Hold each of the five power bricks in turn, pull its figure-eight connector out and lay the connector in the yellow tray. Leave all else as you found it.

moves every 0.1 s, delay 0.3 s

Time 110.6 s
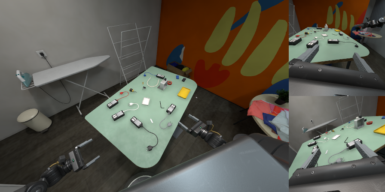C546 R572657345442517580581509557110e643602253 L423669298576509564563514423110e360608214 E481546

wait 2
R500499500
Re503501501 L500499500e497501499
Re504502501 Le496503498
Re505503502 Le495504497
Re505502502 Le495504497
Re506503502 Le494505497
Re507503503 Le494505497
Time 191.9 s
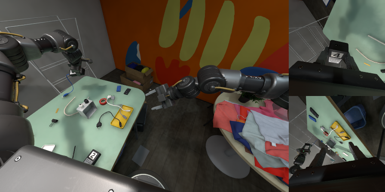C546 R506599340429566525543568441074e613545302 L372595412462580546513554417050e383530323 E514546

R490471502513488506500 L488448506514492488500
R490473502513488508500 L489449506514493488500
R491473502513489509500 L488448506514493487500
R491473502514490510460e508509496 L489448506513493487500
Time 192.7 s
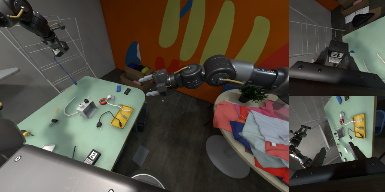C546 R498577342414544525541590484070e616545300 L363554417476569568549569447050e375520312 E514546

R493476502517497511500 L517475494500500486500
R493476502517497510500 L524482491497502486500
R493476502517498510500 L532489488494505487500
R493476502517499511500 L538495485491506487500e518484505
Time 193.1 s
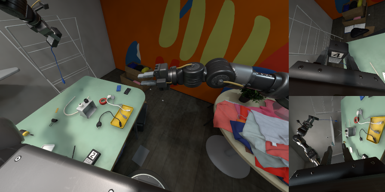C546 R494566343406524526527596509032e617551300 L365540417488568572565561454050e378514311 E514546

R494475502517500511500 L543500483488507487500e521484505
R495477502517501510500 L544502482487508487500e522484505
R496481501514501508500 L546503481487509487500e521485506
R496486501510501506500 L545503480487508487500e521487506
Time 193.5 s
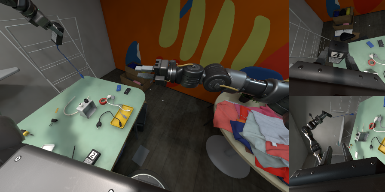C546 R491556344404503527512594533032e616557300 L379536412507576565572542444050e385508313 E514546

R498492500505500504500 L545503480487508487500e522489507
L545503480486508488500e522490506
L546502479486509488500e521490505
L545502479486509488500e517492504
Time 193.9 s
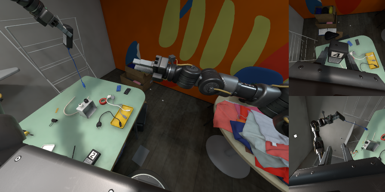C546 R489549345404488527503587550032e614562302 L400538404532583546569513429050e394503316 E514546

R500500499 L545502479485508488500e513494502
L544502479485508488500e510495502
L544502478486509488500e505498501
L544502479486509488500e507501504
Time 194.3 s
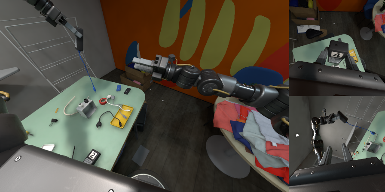C546 R489549345404488527503587550032e614562301 L416538397549583528562490422050e401499317 E514546

L544502479485509489500e510503507
L543501479485509489500e508505508
L543501479484509489500
L542501479484508489500
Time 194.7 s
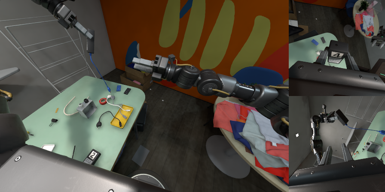C546 R489549345404488527503587550032e614562302 L435539389564576504548464420050e404499319 E514546

L543500479485509489500e504513511
L542499480485509489500e501516511
L542499479485509489500e503519514
L541500480485509490500e507520516
